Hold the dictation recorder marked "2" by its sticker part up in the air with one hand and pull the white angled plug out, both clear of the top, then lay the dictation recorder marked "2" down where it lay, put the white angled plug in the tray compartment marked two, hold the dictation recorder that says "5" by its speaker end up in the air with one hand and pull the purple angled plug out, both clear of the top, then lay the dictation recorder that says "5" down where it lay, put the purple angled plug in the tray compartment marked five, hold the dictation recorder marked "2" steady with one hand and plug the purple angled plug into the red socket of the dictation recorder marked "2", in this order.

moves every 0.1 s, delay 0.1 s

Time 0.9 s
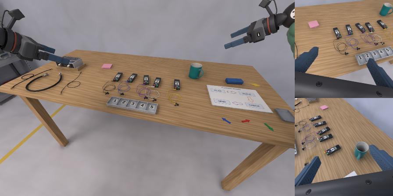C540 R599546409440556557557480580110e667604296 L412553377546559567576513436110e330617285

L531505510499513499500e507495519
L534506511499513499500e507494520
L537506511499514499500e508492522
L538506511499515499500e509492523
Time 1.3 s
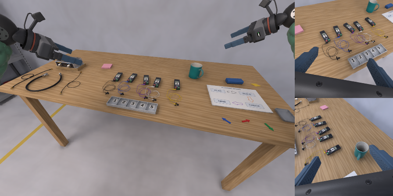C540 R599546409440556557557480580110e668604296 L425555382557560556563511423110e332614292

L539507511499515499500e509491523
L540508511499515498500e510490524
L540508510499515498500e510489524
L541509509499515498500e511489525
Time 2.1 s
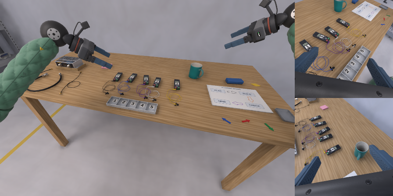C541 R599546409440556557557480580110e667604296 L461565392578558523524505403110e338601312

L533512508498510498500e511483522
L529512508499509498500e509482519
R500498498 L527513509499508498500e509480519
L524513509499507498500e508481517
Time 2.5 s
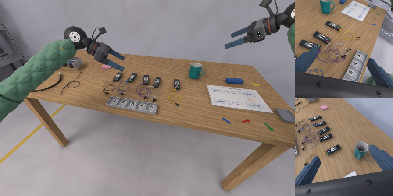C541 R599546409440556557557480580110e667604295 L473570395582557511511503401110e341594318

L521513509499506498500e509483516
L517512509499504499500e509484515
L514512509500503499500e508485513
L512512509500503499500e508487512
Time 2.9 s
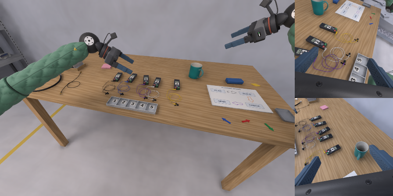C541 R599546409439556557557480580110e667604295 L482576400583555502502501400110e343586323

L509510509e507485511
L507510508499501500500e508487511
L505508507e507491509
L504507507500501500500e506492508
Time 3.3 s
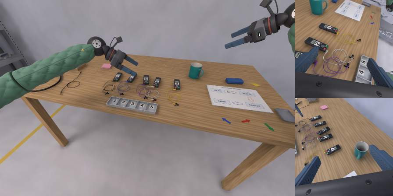C541 R599546408439556557557480580110e667604295 L487582404584554499499500400110e345578327

L502506506e504493506
L501504504e505495506
L501502502e506497506
L500500501
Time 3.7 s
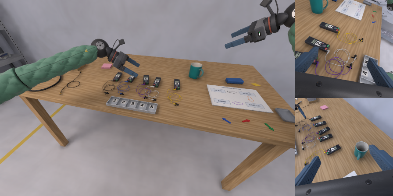C541 R599546408439556557557480580110e667604295 L488585407584554498498500400110e345574329

hold
hold
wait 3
L499498498
hold
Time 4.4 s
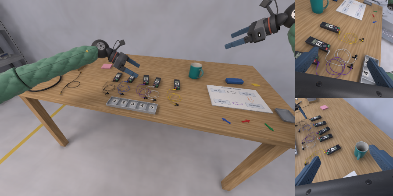C541 R599547408439556557557480580110e667604295 L488585407584554498498500400110e345574329

hold
L500498499
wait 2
R498499500
R494500501499501500500
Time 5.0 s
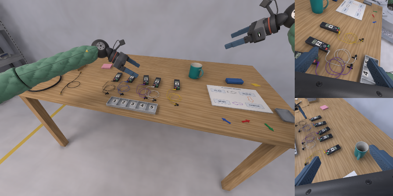C541 R599547408439556557557480580110e667604295 L488585407584554498498500400110e345574329

R488501503497501501500
R482503505496502501500e493498512
R477505508495503501500e493494514
R471507509493504501500e490493518
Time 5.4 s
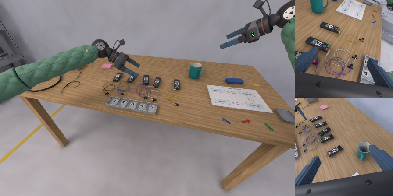C541 R593548411440558556559485579110e666603298 L488585407584554498498500400110e345574329

R465509510492505502500e487494521
R459511511492506501500e485493523
R455512511491506501500e484489525
R451513510490507501500e483486526
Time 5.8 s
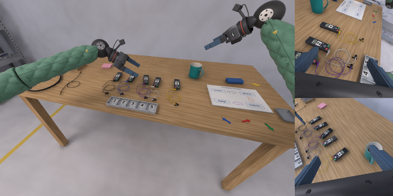C541 R575554416444564552566497575110e661598307 L488585407584554498498500400110e345574329

R449515509490508500500e482485527
R447517509490510500500e480484528
R446519508490511499500e480481528
R444521506491511499500e478477529
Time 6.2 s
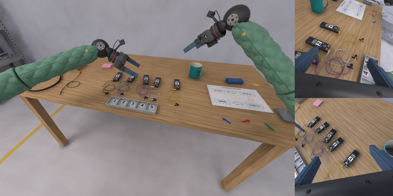C541 R553562421451572549576507565110e654590318 L488585407584554498498500400110e345574328

R445522504492512498500e477476528
R447523503492514498500e477473527
R451524501493515497500e476472526
R456526500495515497500e476472524
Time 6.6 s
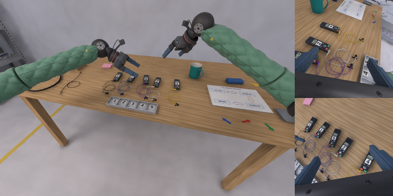C541 R533571422461578549586511550110e648581326 L488585407584554498498500400110e346574328

R460527499497515497500e475469523
R466527499498515496500e477468520
R471527499499516496500e474468520
R477526499501516497500e476467518
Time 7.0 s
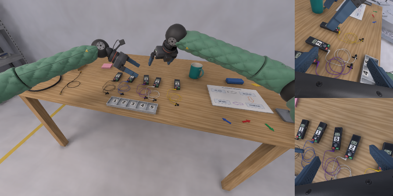C541 R516584423477582552596508528110e639567335 L489585407584554498498500400110e346574328

R483526500502515497500e476468515
R489523501503515497500e477468513
R494521501504514497500e478470511
R500519502505513497500e479472509
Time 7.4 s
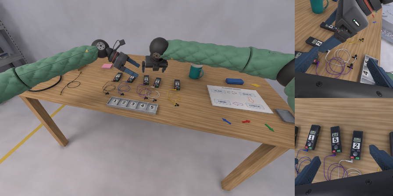C541 R509596423494581558600503506110e630552341 L489585407584554498498500400110e346574328

R503517503506513497500e478470508
R506515504506512498500e481473506
R508511504506510499500e482478505
R511509504506509499500e484480504
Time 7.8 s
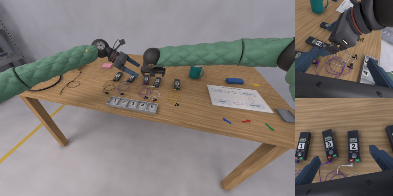C541 R511603426509575566599500486110e621535343 L489585407584554498498500400110e346574328

R511506503505508499500e485484504
R510505503505507499500e485487504
R509504503504505499500e488490503
R507502502503503499500e490494503
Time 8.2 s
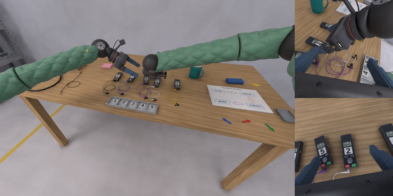C541 R515606428517570569597500476110e617527344 L489585407584554498498500400110e346574328

R506500501502503499500e492497503
Re494501503
hold
hold
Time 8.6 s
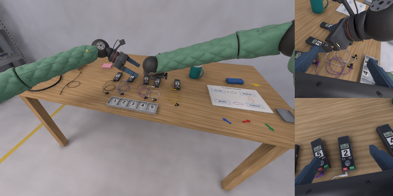C541 R517607428519569570597499474110e616525344 L489585407584554498498500400110e346574328

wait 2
R502497499
R502497498
R501498498501500501500
hold
R501498499
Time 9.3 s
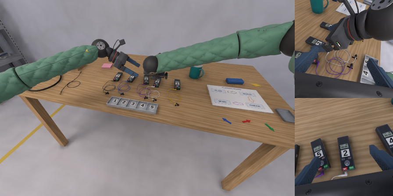C541 R517607428519568571597500474110e617525343 L489585407584554498498500400110e346574328

R501498499500500500460 L500498499500500500460
R501499499500500500460 L500498498500500500460
R501500500500500500460 L501498498500500500460
R501501501500500500460 L501499499500500500460
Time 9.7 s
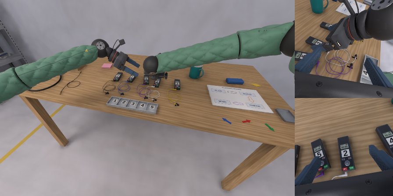C541 R517607428519568571597500474087e617525343 L489585406584554498498500400076e346574328

R501503502 L501499499500500500460
R502506503 L501499499501500500471
R502508503 L501498499
R503510504
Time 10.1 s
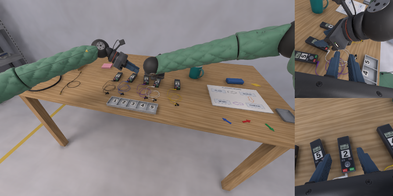C541 R517609429519568571597500474057e616527344 L489585406584554499498500400018e346574328

R503511506e494510505
R503512507
R502512507
R503512506
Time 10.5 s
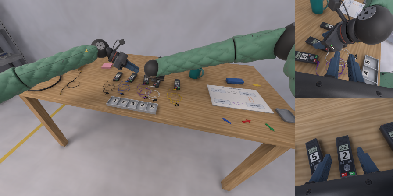C541 R518613432519568571597500474057e615529345 L489585406584554499498500400018e346574328

R503510505
R503507505
R502505504
R501504502
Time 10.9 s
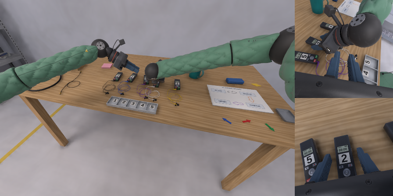C541 R519618435519568570597500474057e615533346 L489585406584554499498500400018e346574328

R501502500
hold
R501499499
R500499499500499500460
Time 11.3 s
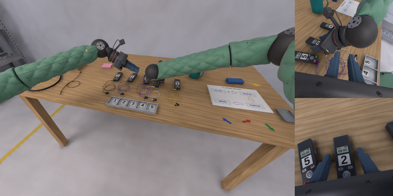C541 R519620436519568571597500474057e615534346 L489585406584554499498500400018e346574328

R500499499500500499460
R501499499500500500460
R501498499500500500460
hold
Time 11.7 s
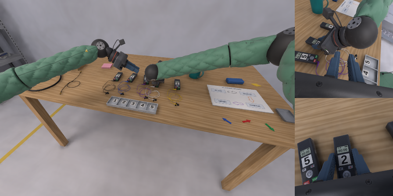C541 R519620436519568571597500474037e615534346 L489585406584554499498500400018e346574328

hold
R500497499500500501500
R500491497501499503500e503501499 L503500499
R500485494501497506500e509499496 L506501499
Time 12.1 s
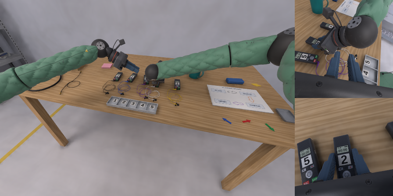C541 R519620436519568570597500474037e615534346 L489585406584554499498500400018e346574328

R499479491502495511500 L510504498
R498478489502494514500 L514506498
R497480488502493515500 L518509498
R497483488502493515500 L519510499
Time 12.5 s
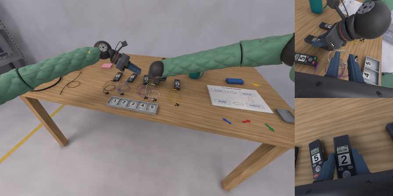C541 R518613433505568573597514480037e624533342 L492587406584554498498500400018e348575330

R497485488502493516500e526514487 L519512499
R497486487502493516500e526514486 L519510498
R497485487502493516500e526518486 L518509498
R498485488502494515500e523518487 L514507499
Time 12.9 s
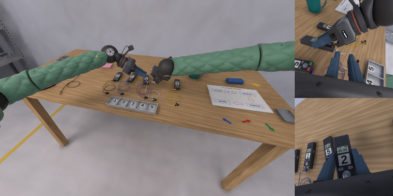C541 R516607428483565574593536490037e636537335 L500592406584554498498500400018e352577333

R499488490502495513500 L511505499500500501500
R499492493502496508500 L506502499
R499495495501498504500 L503499499
R500497498
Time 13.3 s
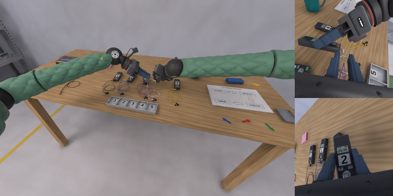C541 R515602424466558574585552499037e645543329 L504595406584555498498500400018e355578336

hold
hold
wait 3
R499499499
hold
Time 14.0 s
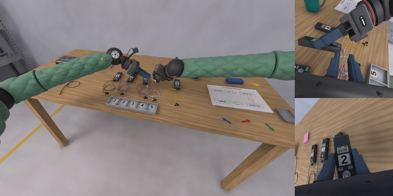C541 R515602424465558574585552499037e645543329 L504595406584555498498500400018e355578336

hold
hold
L505502499
R501498499 L509504499500500499500
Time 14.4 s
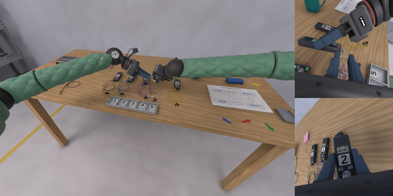C541 R515602424465558574585552499037e645543330 L505595406584555499498500400018e355578336

L511506498e510505507
L511505498
L510504498
L508504499
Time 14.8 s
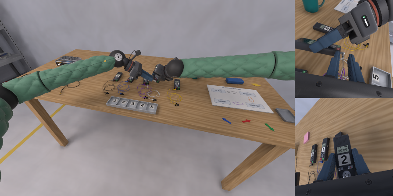C541 R515602424465558574585552499037e645543330 L509598406584554498498500400018e357579337

L505502499500499500500
L504500499
hold
hold
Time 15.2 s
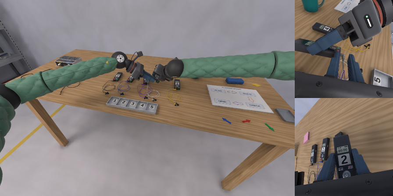C541 R515602424465558574585552499037e645543329 L511599406584554499499500400018e358580338

L500499499500500500482
hold
hold
hold
hold
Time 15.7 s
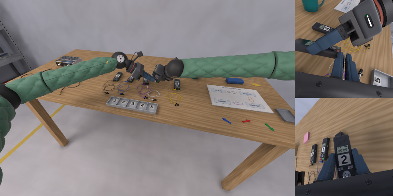C541 R515602424465558574585552499037e645543329 L511599406584554499499500400004e358580338

hold
L501498499499501500500
L501498498497505501500
L501498496495509500500
L501499494495508500500
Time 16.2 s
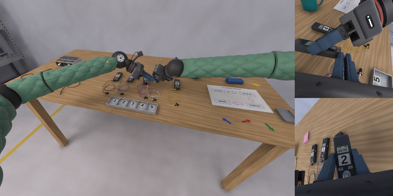C541 R515602424465558574585552498037e645543330 L510599406584554496496498400004e359580339

L501499491
L501498487498502500500
L501498483
L501499480
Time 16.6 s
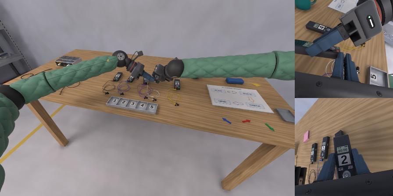C541 R514602422464559573585553499037e646543329 L510599404584553490491494401004e360582339

L501500479
L500499487499502501500
L501498492
hold
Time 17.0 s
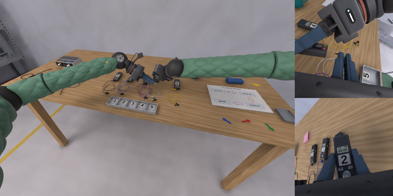C541 R515603424465558574585552498037e645543330 L510599398583553486489493401004e358582338

hold
hold
hold
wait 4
R501501501500501497500 L500500496
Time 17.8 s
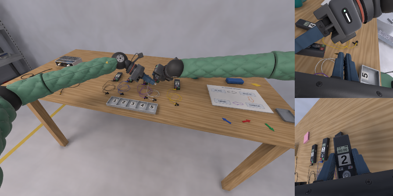C541 R515602424465558574585552499037e645543330 L510599397583554486488493401004e358582338

R502504504499503493500 L499501492501501501500
R502507508499505489500e477487515 L496503486501502501500
R503509510498506486500 L493505481501502501500
R504510510498507485500 L488507477501502502500
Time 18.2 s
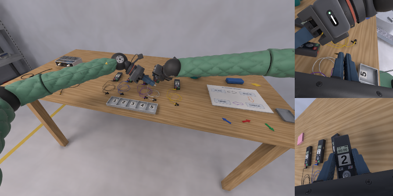C541 R515605427476562574590542494037e638538334 L509601394583555486487494401004e355582336

R504511510498507484500 L484508476501503502500e489500490
R504509510498507484500 L479507480501503502500
R504509510498507485500 L475506483501503502500
R504509509498506486500e466494517 L471504487
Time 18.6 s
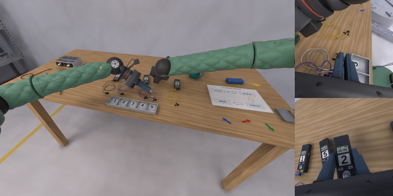C541 R517610432498568573596520483037e626533341 L502604385581557484484495401004e348581329

R504510508498506487500e467497516 L469503490500501501500
R503511506499505489500e471501514 L468503491501501501500
R502514504499503492500e477508512 L469503492501502502500
R502512502499502496500e484510509 L470503493
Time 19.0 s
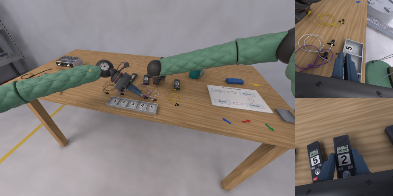C541 R519615435515568571597504476037e617531345 L490606381580558483482496402004e341581321

R503510501e491510506 L472504492
R501507499 L474505492500501501500
R500503499 L476504493
L480503495500501501500
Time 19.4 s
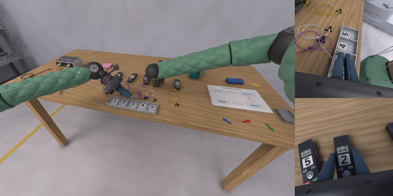C541 R519620436519569570597500474037e614533346 L478608378578559482481496402004e334580312

R500499499500500500520 L484503496
L487502496501501501500
R501499499 L490501497
L494500498
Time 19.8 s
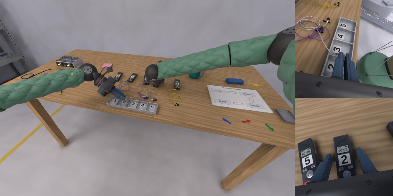C541 R519621436519569570597500474057e614533347 L470610377578560481479496402004e330579307

R501498499 L496500498
R500493496
R498485493
R495473490501499500500
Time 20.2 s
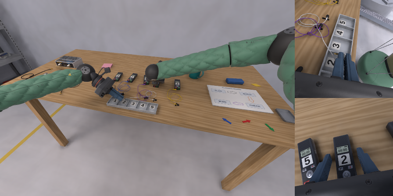C541 R519619435519569570597500474057e615532346 L468611376577561481479496402004e329579305

R491466490501497500500e496484498
R481471503500493500500
R470483519500489500500
R466493529500487500500
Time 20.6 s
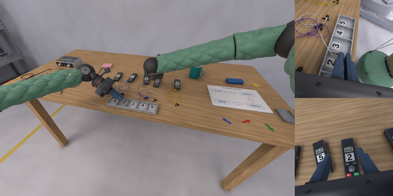C541 R514608434515568572598500480057e614526345 L468611377577561481479496402004e329579306

R468496530500487500500e473508512
R477497522500490500500 L501498499
R485496514500494500500
R494497505500497501500
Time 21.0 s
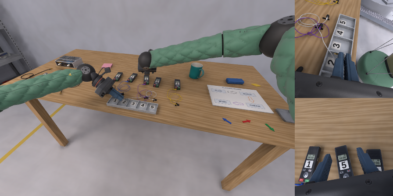C541 R501607446502569573600499497057e605528349 L468611376577561481479496402004e329579305

L501498499
hold
R500499499501500500500
hold
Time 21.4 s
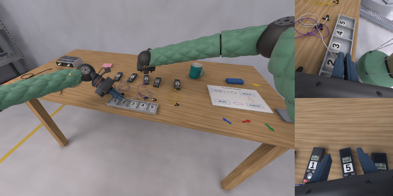C541 R499606447501569573600500499057e605528349 L468611376577561481479496402004e329579305

hold
hold
hold
R502498499
R503498499
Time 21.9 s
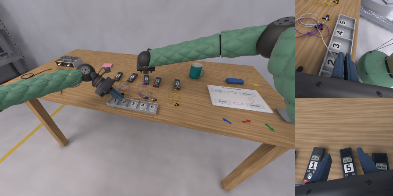C541 R499607447501568573600500499057e605528349 L468611377577561481479496402004e329579305

hold
L501498499
hold
hold
hold
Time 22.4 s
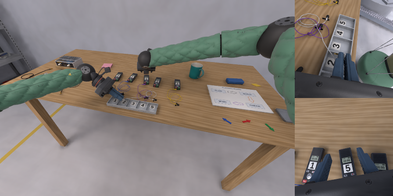C541 R500606447501568573600500499057e605528349 L468611377577561481479496402004e329579305

L501503499
L501508499
L500512499
L500513499499501500500
L500510499
